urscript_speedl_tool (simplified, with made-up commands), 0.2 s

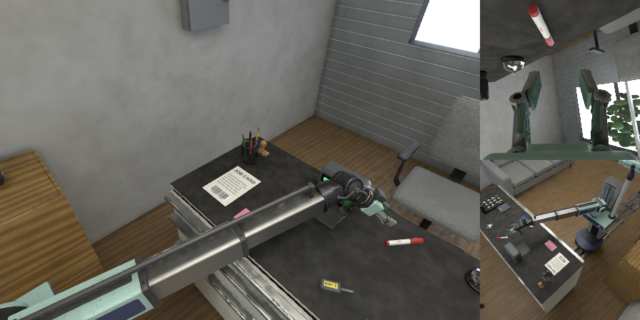R 497 712 616, 77 63 6, 1 -10 99, 50. Base. Camera 1694, 1 62 78, 100 -2 0

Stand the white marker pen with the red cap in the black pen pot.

speedl(in_tool([0.011, -0.036, 0.087, 0.02, 0.00, -0.26]), a=5)
rq_move(121)
set_base([0.000, 0.000, 0.00])
